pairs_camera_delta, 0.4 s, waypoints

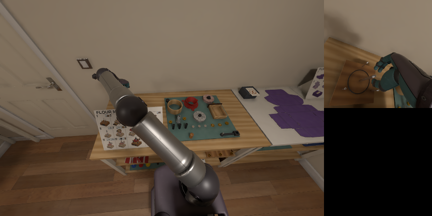R -287 -120 799, 0 66 75, 26 -73 63, 26, tips 15 26 124, 24 67 126, 7 68 125, -10 40 66, -22 40 59. Base. Camera 776, 0 -65 -76

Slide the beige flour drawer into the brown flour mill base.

position x=+0 y=-32 z=-36 grip=-1 thumb thumb_x=+0 thumb_y=-1 thumb_z=+0 index index_x=+0 index_y=+0 index_z=+0 middle middle_x=+0 middle_y=+0 middle_z=+0 ring ring_x=+0 ring_y=+0 ring_z=-1 little little_x=+0 little_y=+0 little_z=+0 | base forward=+0 left=+0 turn_left=+0.0
